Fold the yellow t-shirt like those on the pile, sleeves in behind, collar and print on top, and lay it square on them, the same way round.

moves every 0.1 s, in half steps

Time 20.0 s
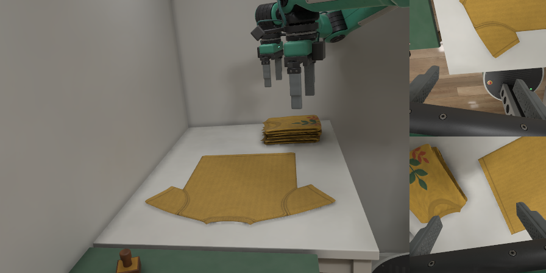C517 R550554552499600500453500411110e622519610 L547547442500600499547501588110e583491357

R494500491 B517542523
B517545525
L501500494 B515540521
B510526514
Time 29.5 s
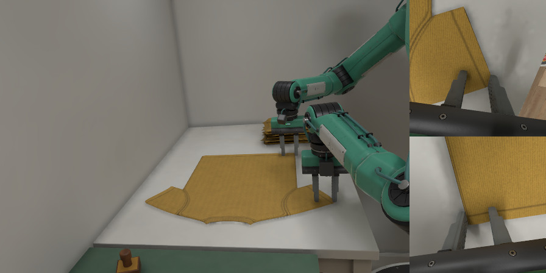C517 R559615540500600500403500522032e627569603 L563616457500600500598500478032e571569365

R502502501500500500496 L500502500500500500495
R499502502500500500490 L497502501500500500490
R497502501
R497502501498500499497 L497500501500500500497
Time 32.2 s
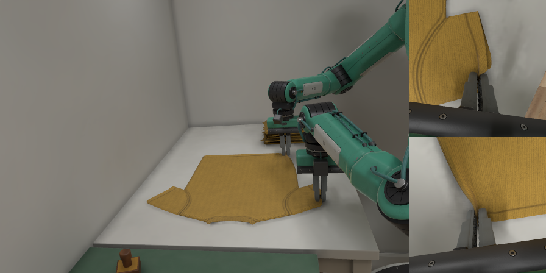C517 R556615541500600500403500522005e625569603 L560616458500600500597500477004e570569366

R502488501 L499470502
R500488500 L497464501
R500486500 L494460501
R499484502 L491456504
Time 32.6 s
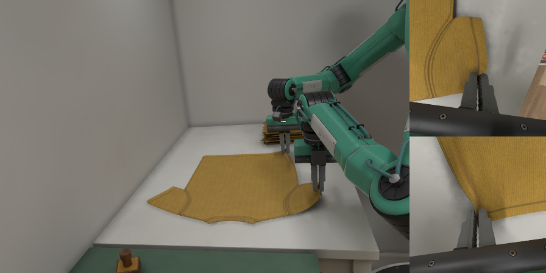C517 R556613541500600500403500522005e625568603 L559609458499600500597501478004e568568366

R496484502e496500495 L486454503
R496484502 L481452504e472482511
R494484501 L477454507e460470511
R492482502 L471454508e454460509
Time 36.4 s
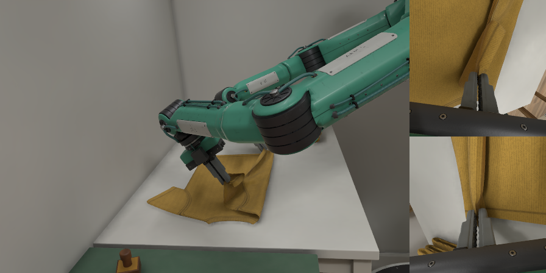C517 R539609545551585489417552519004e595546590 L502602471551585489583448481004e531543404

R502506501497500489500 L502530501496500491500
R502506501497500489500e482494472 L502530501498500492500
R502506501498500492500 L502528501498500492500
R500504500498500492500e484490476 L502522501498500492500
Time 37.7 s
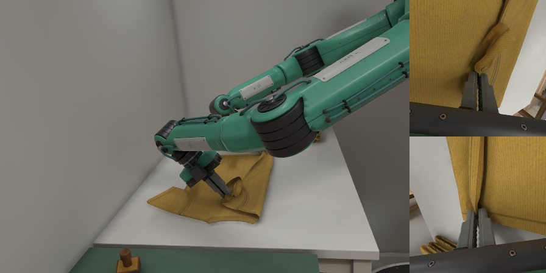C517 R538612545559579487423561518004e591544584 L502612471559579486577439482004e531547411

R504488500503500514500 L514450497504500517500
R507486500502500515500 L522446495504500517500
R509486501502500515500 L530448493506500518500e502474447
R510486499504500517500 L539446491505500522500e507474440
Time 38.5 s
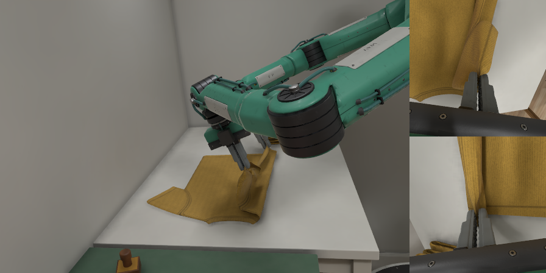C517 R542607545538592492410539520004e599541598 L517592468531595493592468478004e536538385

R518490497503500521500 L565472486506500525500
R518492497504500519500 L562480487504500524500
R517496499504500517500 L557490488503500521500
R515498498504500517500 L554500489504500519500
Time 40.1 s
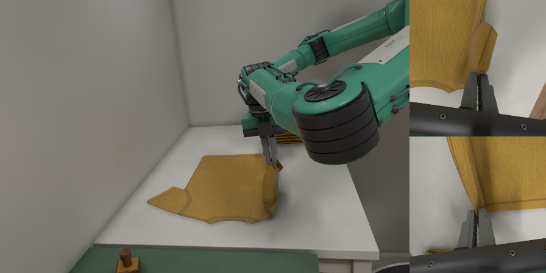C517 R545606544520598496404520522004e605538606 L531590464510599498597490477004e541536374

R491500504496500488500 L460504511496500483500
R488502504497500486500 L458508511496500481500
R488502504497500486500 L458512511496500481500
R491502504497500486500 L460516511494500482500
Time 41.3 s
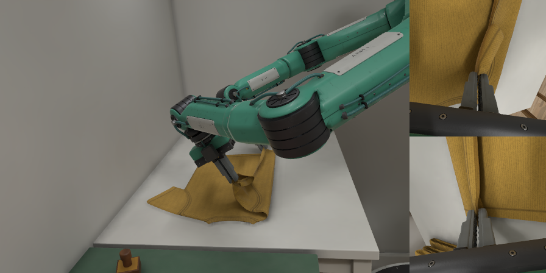C517 R538609545548587489415549519004e594541592 L507602470547588490585452480004e532543398

R497504501498500492500 L482520506496500491500
R499504502498500492500 L485518505498500492500
R501502503499500494500 L491510504499500494500
L497502501499500497500
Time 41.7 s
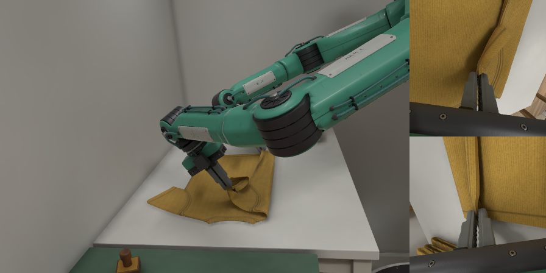C517 R537610545553584488418555519004e592542588 L503606471553584488582446481004e531545405

hold
hold
hold
hold
hold
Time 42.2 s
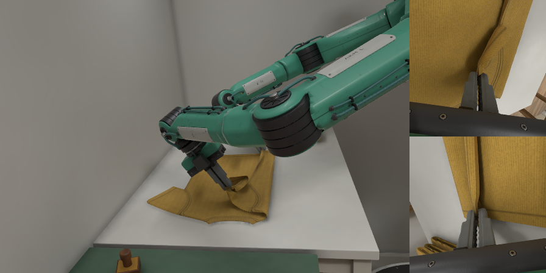C517 R537610546553584488418555519004e592542588 L503606471553584488582446481004e531545405

R500498500499500497500 L499502502499500497500
L495506504499500494500
R497500501499500494500 L492510505499500494500
R496502500499500494500 L489512503499500494500
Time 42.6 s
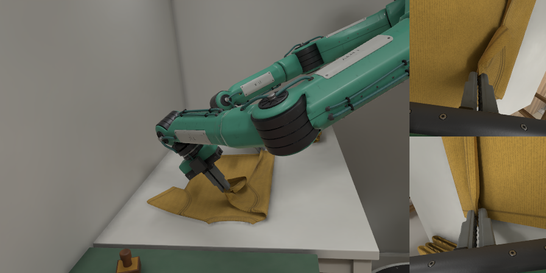C517 R537611546556582487420557518004e591542586 L501608471556582488580443481004e531545408

R496500500498500492500 L489512503499500494500
R497500501500500493500 L488512504497500493500
R497500501499500494500 L491510504
R497500501498500496500 L493508503498500496500
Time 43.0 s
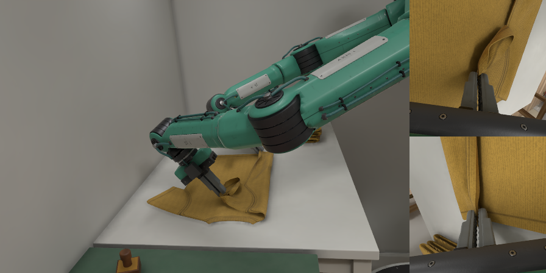C517 R535611546560579486423561518004e589543582 L498611472559580487578439482004e530546414

R499498502499500497500 L497504501
R503498499
hold
hold
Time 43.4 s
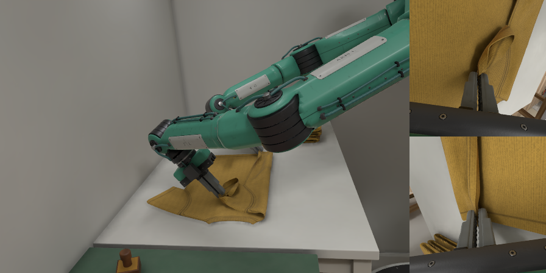C517 R535611545560579487423562518004e588543580 L498612472560579486577439483004e530546416

hold
hold
R502496501500500500512 L502496501500500500512
R502494501500500500524 L502494501500500500525
R502492501 L502490501
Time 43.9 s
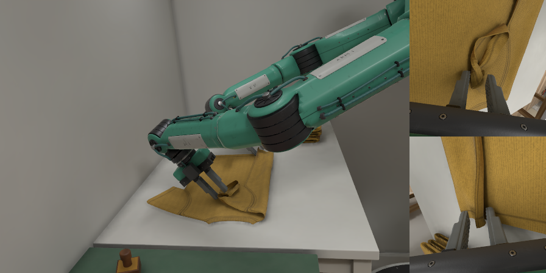C517 R535611546560579487423562518025e588543580 L498611472560579486577439483024e530546416

R499492502500500500507 L499490502500500500508
R495492504 L494492501
R491494504 L491494504
R483496504 L484494507
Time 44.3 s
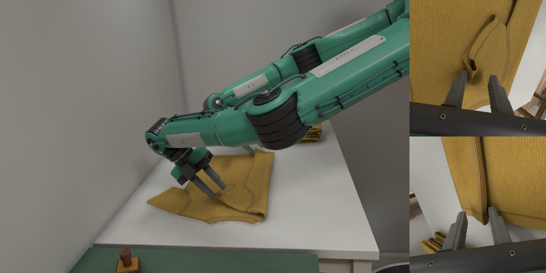C517 R533609546560579486424562518032e587542579 L496610472560579486577438483032e530546417

R478494505 L477494507
R474490507 L474490507
R473484509 L472484506
R471474508 L471472508
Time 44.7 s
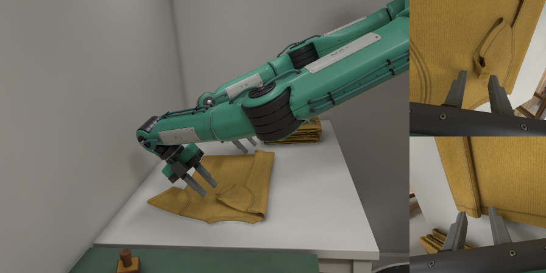C517 R526607548561578486424562518032e583540571 L490608474560579486577438483032e529544424

R471466508501500503500 L471466508
R472472506501500510500 L473470509502500508500
R471482508504500519500 L474480507504500519500
R467484512507500526500 L471482505506500528500e491480480
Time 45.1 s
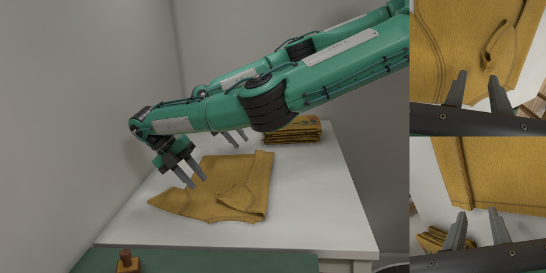C517 R519602549553584488418554519032e581535568 L483603476553584488582446481032e527539427

R460482511507500530500 L465482507507500530500e492476479
R458482511506500532500 L461480509506500532500
R457482513506500532500 L461480509506500532500
R462484512506500528500 L467482508506500528500
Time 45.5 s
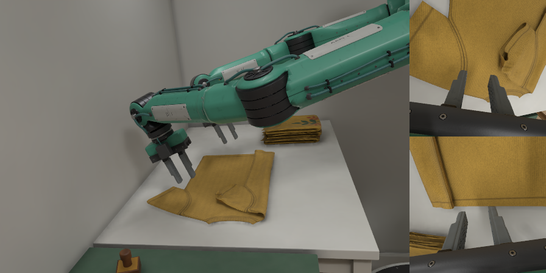C517 R510599552533594492408534521032e582531574 L474600477533594492592466479032e526535420

R470488507505500522500 L472484504507500523500
R483492504503500514500 L485488505503500514500
R496496502 L496494502501500506500
hold
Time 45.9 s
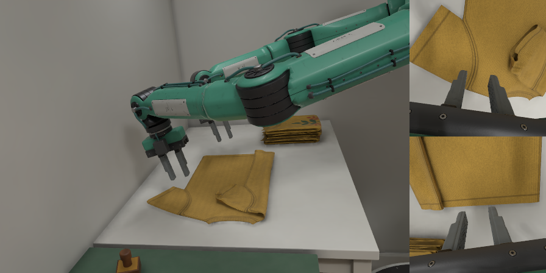C517 R506598552526597495406526522032e582529577 L471598478525597494594474478032e526534417

hold
hold
hold
R507498500 L504496500
L506496499
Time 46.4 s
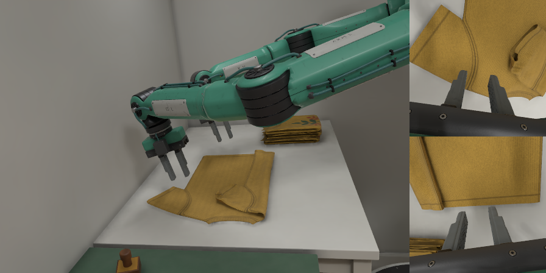C517 R506598552526596494406526521032e582529577 L471598478525597494594474478032e526534417

hold
R504496500
hold
hold
L528498496500500504500
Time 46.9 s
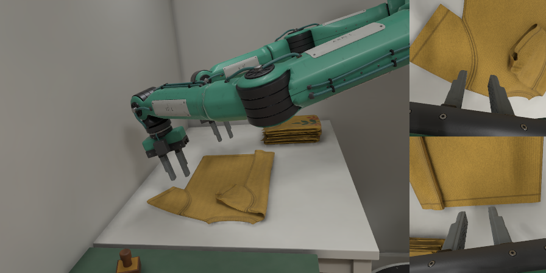C517 R506598552526596494406526521032e582529577 L471598477525597494594474478032e526534417

L555498492502500508500
L567498487503500511500
L567500487503500514500
L563502490503500514500
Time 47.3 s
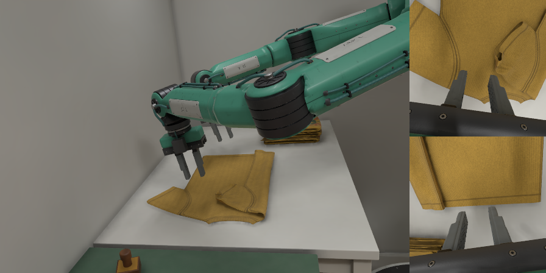C517 R506598552526596494406526521032e582529577 L483598475517598496596482478032e529536402

L563506490504500512500
L570510490505500515500e520506446
L574518487504500517500e522506446
L567526487504500517500e521508454
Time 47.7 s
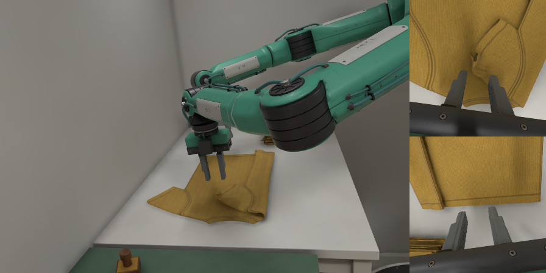C517 R506598552526596494406526522032e582529577 L495600473508600498597492477032e533537389

L553532491503500514500
L530534497
L512534500
L503530502
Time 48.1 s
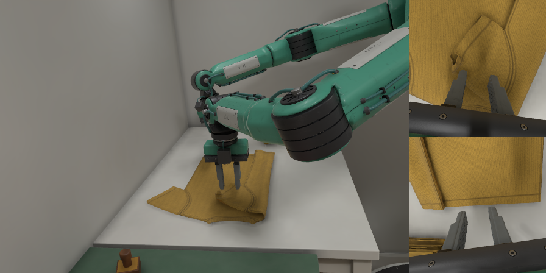C517 R506598552526596494406526522032e582529577 L504608471500600500597500478032e536540385

L501524503
L496512502
L489504503
L479500503
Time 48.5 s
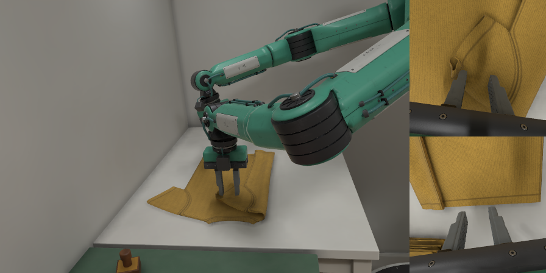C517 R506598552526596494406526521032e582529577 L503612472500600500597500477032e536542386

L471500505
L467498508
L467498508
L468498506
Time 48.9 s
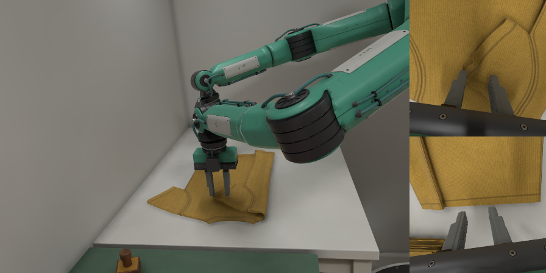C517 R506598552526596494406526522032e582529577 L496613473500600500597500477032e535542390

L472500506
L472500506
L472500506
L471498508
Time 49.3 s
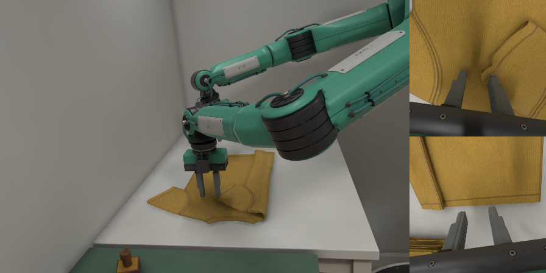C517 R506598552526596494406526521032e582529577 L489613474500600500597500477032e534542393

L470498507
L465496507
L461494506
L457490508
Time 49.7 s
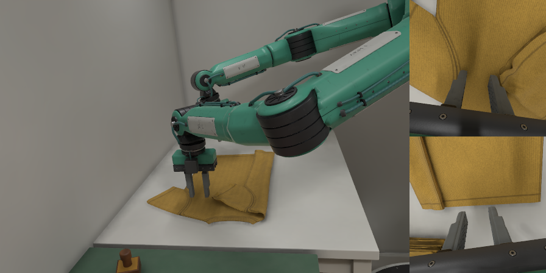C517 R506598552526596494406526522032e582529577 L482613476500600500597500477032e532542398

L457490508
L472492506
hold
L502496501
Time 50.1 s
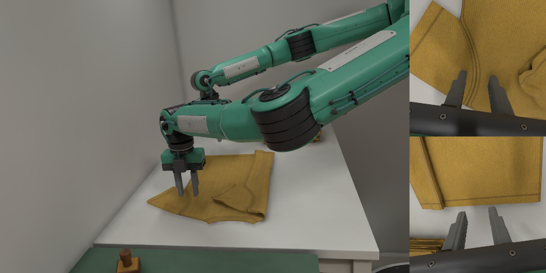C517 R506598552526596494406526521032e582529577 L475612477500600500597500477032e531541402

hold
hold
hold
L502498501
L501498503
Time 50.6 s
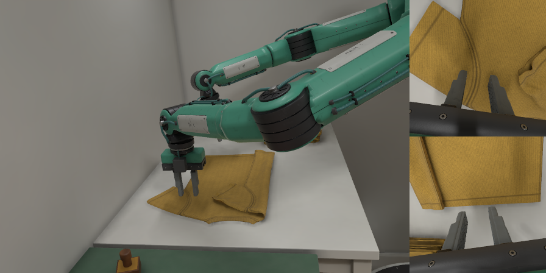C517 R506598552526596494406526522032e582529577 L475612477500600500597500477032e531541403

hold
hold
hold
R493504503501500506500 L470488507e489488533
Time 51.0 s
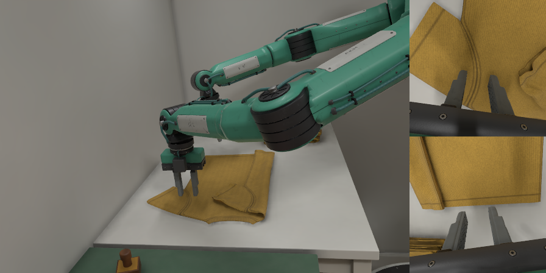C517 R506598552525597495406526522032e582529577 L475612477500600500597500477032e530541403

R482510506501500510500 L439478514
R472518511503500514500 L426474520
R467520512505500515500 L432480519
R463520510504500517500 L442486513
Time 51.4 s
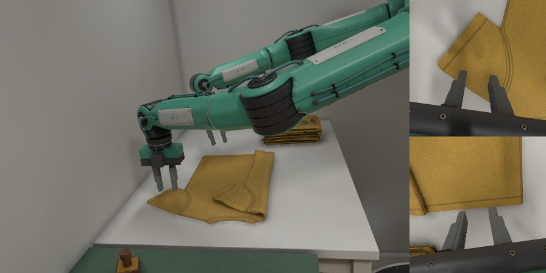C517 R499602554516599497404517522032e581530574 L459608481501600500597499477032e527538416

R463518510503500518500 L457492508
R464520513504500517500 L467498508
R467518512504500517500 L471498508
R471516508505500515500 L479500508
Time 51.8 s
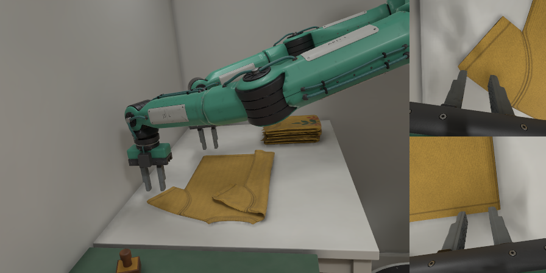C517 R491606556505600499403505522032e580531569 L451608482501600500597499477032e526536427

R479512508504500512500 L488502504
R489506503 L496500502
hold
R504496500499500502500
